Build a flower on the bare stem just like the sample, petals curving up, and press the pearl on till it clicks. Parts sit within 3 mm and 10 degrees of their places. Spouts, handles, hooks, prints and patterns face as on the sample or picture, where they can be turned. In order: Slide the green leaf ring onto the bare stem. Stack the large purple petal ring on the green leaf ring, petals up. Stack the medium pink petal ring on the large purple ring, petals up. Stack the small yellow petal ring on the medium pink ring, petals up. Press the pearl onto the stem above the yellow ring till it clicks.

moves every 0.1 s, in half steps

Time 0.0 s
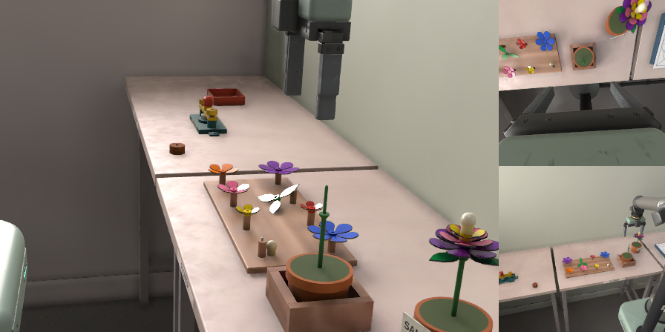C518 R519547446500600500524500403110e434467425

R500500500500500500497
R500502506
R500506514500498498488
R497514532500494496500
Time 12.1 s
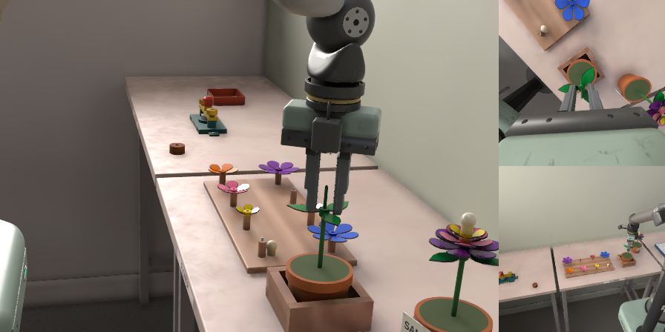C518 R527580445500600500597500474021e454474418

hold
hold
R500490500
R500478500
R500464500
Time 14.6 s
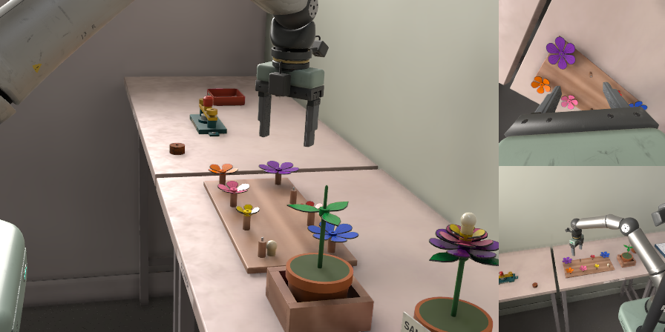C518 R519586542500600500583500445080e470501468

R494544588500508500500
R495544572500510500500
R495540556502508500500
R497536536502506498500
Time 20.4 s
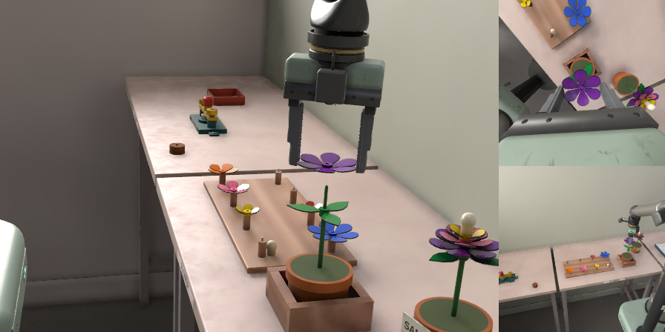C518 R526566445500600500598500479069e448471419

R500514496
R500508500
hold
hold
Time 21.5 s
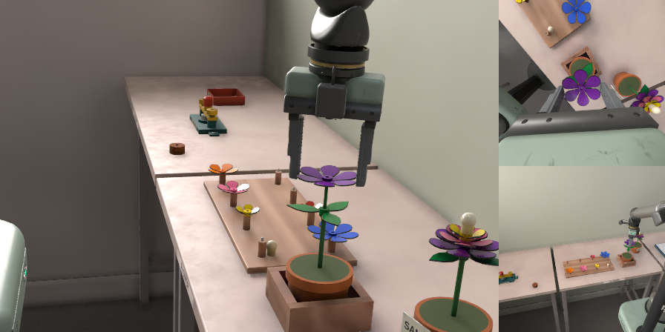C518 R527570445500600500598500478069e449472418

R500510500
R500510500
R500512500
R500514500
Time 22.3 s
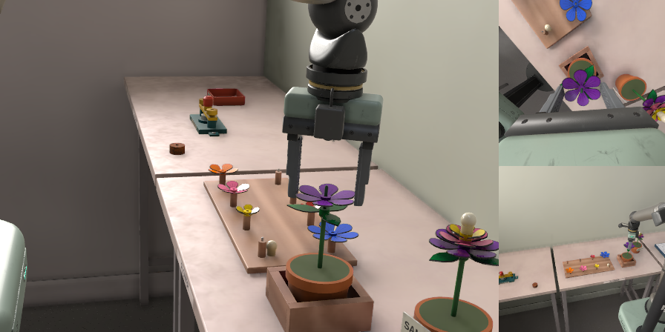C518 R527576445500600500598500478069e452473418

R500514500
R500510500
hold
R500502500
hold
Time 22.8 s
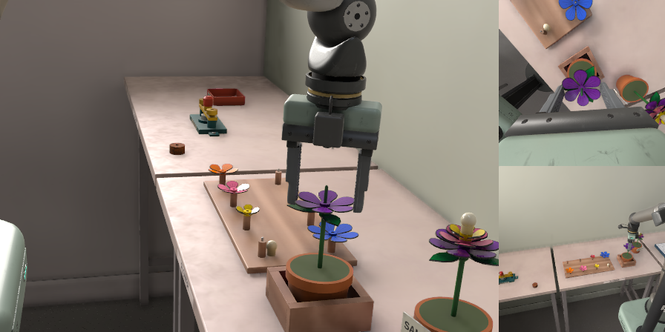C518 R527578445500600500598500478069e453473418

hold
hold
R500500500500500500510
hold
hold
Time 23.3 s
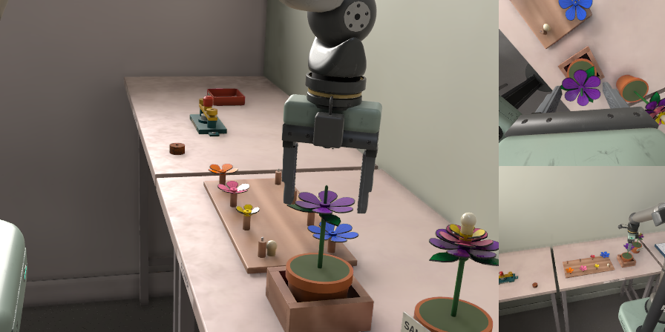C518 R527578445500600500598500478079e453473418

hold
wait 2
R500490500
R500478500
R500466500
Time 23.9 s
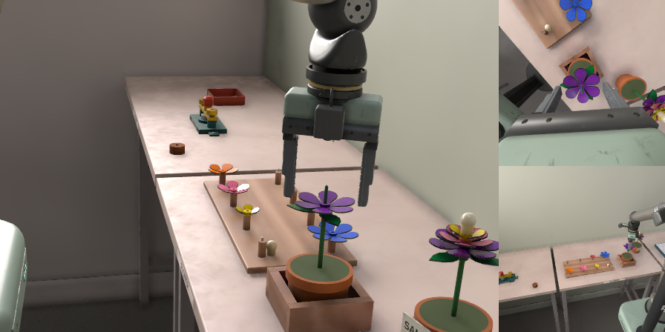C518 R527575445500600500598500478079e452473418

R498458504
R492464520500498500500
R485476540500498500496
R479488564
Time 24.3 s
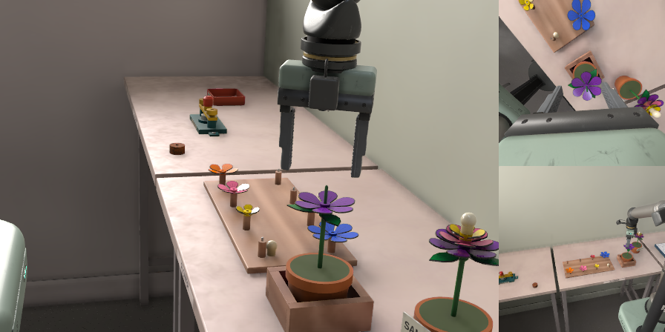C518 R524568451500600500598500479075e448471420

R470498583500498500500
R466510593500498500497
R464516597500498500495
R464520599
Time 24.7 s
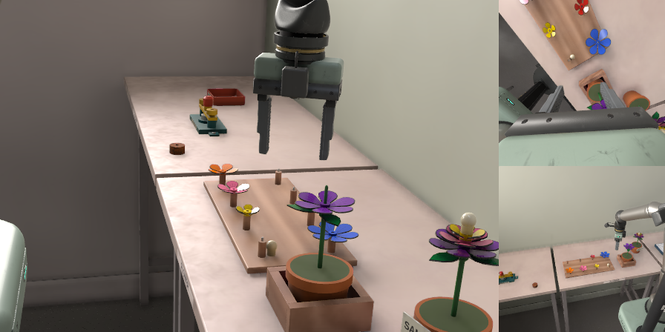C518 R517570472500600500598500481070e449472426

R466522599500498500497
R466526597
R464530595502498500497e529518535
R464534595e531522537
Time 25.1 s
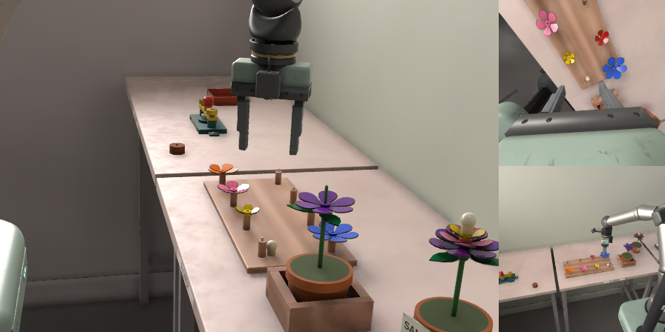C518 R509576494500600500598500482064e454475434

R466534595500498500500
R466538593
R466542589500498500500
R468546585502496500500
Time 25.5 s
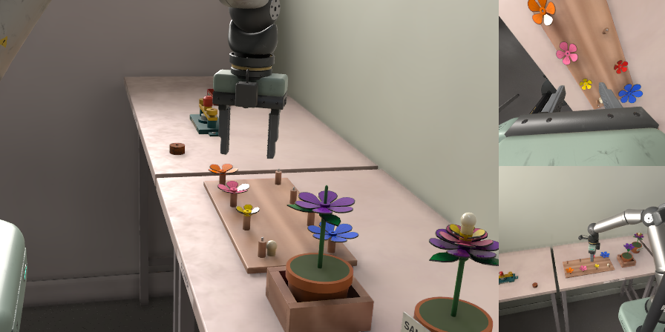C518 R502584512500600499599500483064e460481445

R473548580
R479548562
R483544546500498500500
R489536528
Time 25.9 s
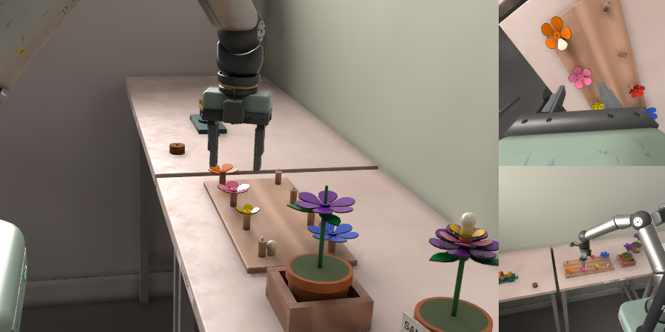C518 R497595527500600499599500485064e464489456

R494530514
R498522506
R500514502
R500508500
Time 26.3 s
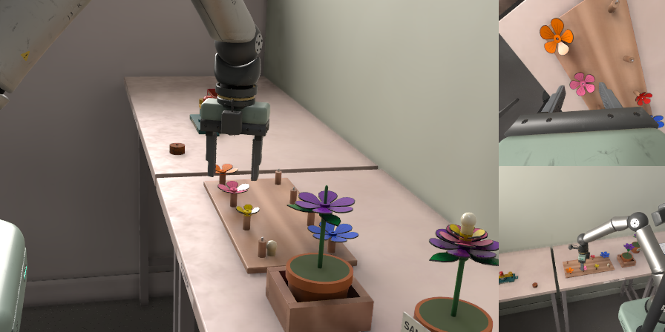C518 R496600528500600500599500485064e466491459

hold
hold
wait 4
R500506500
R500514500
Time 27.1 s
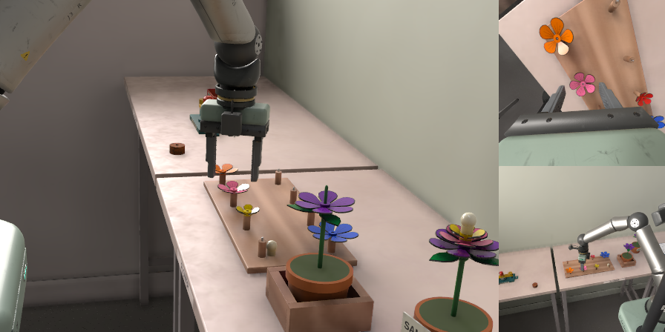C518 R496600528500600500599500485064e466491459

R500520500
R500520498500500500497
R500518498
R500512500
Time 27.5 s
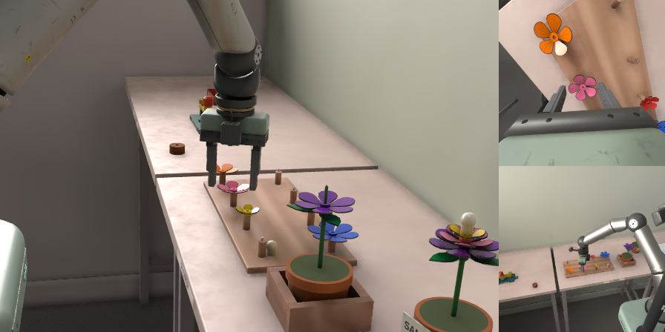C518 R496605528500600500599500485061e467493461

R500506500500500500497
hold
R502500500500500500497
hold
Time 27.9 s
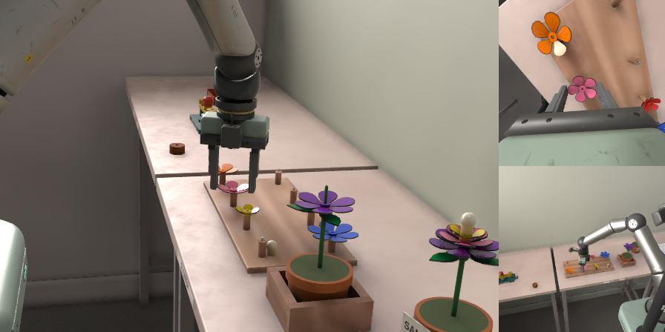C518 R497605528500600500599500485056e467493461

R500500500500500500497
hold
hold
hold
R500490500
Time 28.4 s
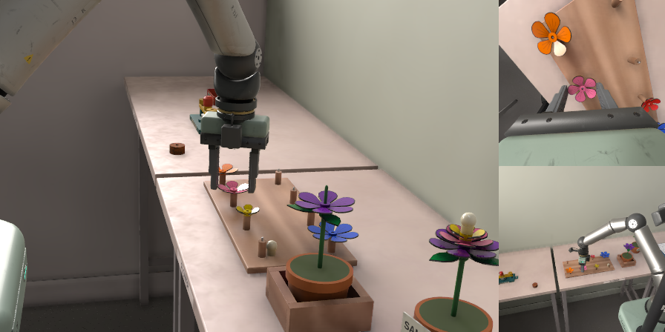C518 R497605528500600500599500485055e467493461

R500478498
R502464490500498500500
R508454476500494500500
R517444454500490500500
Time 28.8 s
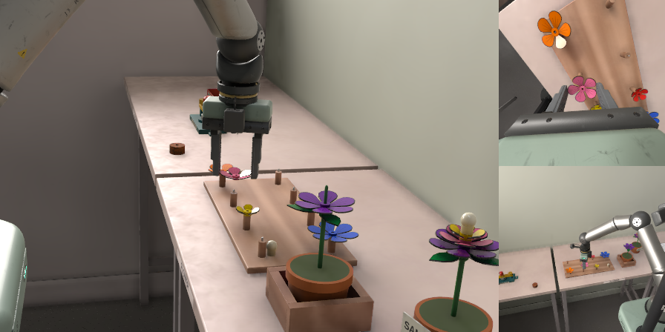C518 R498596524500600500599500488055e465490457

R523440432500486502500
R530440419500482502500
R532442415500482500500
R532446411500482500500
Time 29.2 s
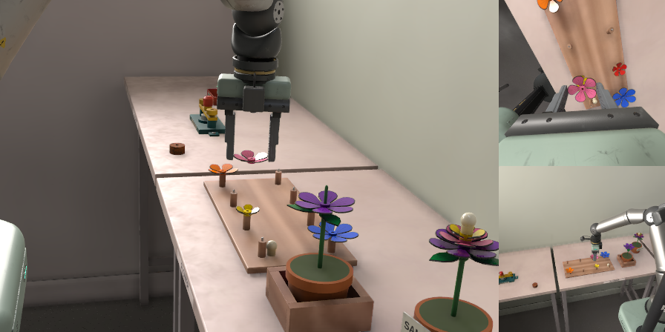C518 R504583506500600500600500501055e461481442

R534450409500480500500
R534452407500482500500
R534456407498482500500
R534458407498482500500
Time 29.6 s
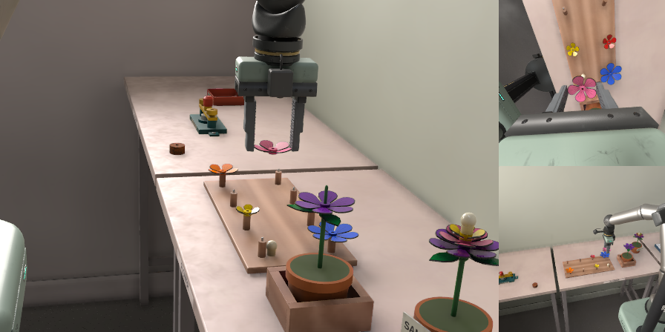C518 R512573485500600500599500516055e454474430

R534460405500482500500
R534462403500480500500
R536466403498480500500
R536474405498482502500
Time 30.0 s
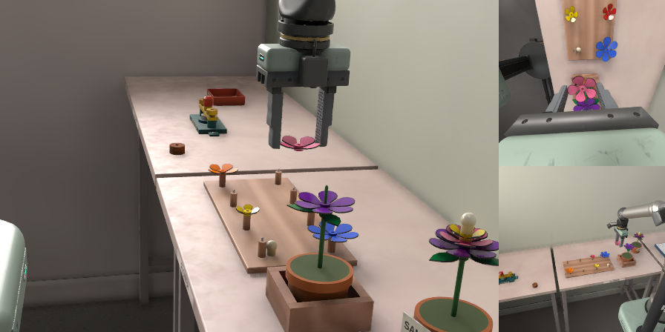C518 R520565464500600500595500530055e448471421

R534480407500482500500
R530492419500482500500
R523502434500482500500
R517516456500486500500
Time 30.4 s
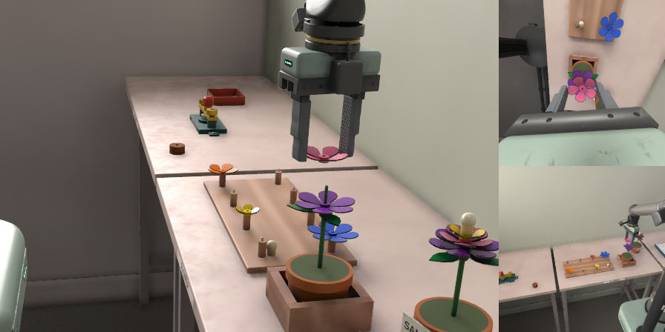C518 R526564447500600500590500543055e448471416

R508522476498492500500
R504520490
R502514496
R500508500
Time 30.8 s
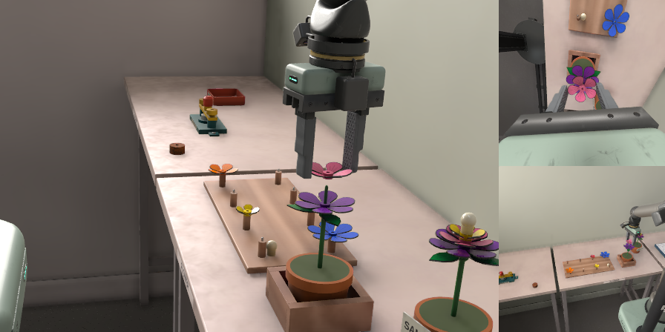C518 R526567445500600500589501545055e450472415

R500504502
R500502500
hold
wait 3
R500504500
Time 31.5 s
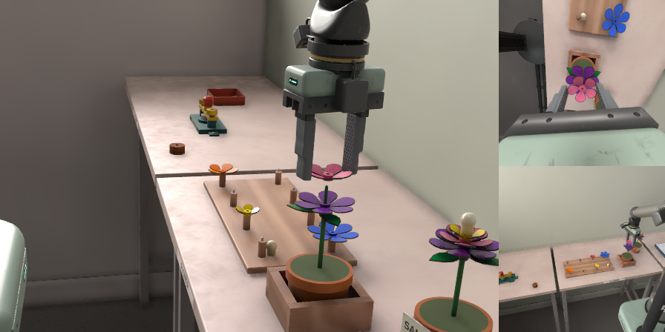C518 R526568445500600499589501545055e450472415

R500510500
R500510500
R500508500
R498510500
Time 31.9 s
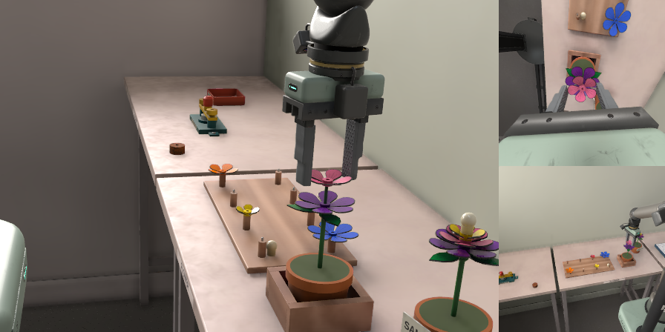C518 R526570445500600499589501545055e451472415

R500512500
R500514500
R500516500
R500516500e508504490
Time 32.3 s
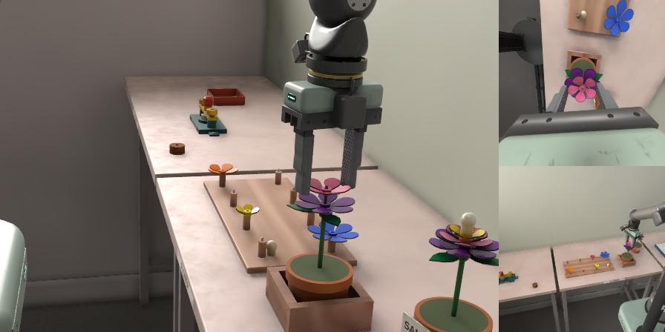C518 R526573445500600499589501545055e452473414

R500516500
R500512500
R500506502
R500502500
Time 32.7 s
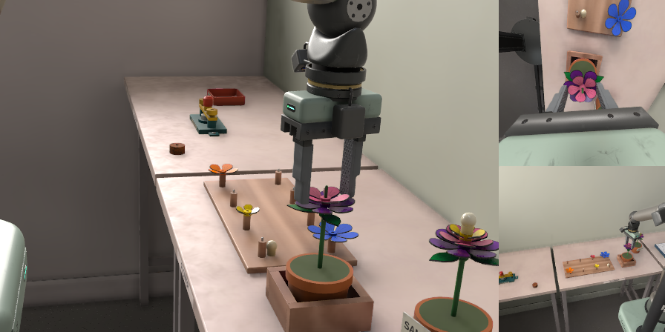C518 R526576445500600499589501545055e454474413

hold
hold
R500500500500500500510
hold
